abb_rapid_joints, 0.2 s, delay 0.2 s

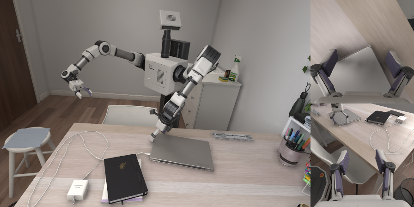R joints 115 5 65 72 -83 50, 678 -85 896, -3 96 -27, 100 4 0, 56. L joints 138 38 109 -19 -31 86, 492 367 750, 3 -32 -95, -100 -8 -1, 96. Torso joints 491. Camera 1125 877 1353, -68 -59 -44, -68 72 8
T_ROB_R: MoveAbsJ [115.2,4.9,64.7,72.1,-83.4,50.4], vmax, fine, tool0;
T_ROB_R: g_MoveTo 56.2;
T_ROB_L: MoveAbsJ [138.2,37.9,108.6,-19.1,-31.0,85.7], vmax, fine, tool0;
T_ROB_L: g_MoveTo 96.0;
Set_torso [490.9];

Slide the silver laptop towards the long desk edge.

T_ROB_R: MoveAbsJ [115.2,4.8,64.7,72.1,-83.4,50.5], vmax, fine, tool0;
T_ROB_L: MoveAbsJ [139.9,47.5,102.3,-29.3,-39.5,87.2], vmax, fine, tool0;
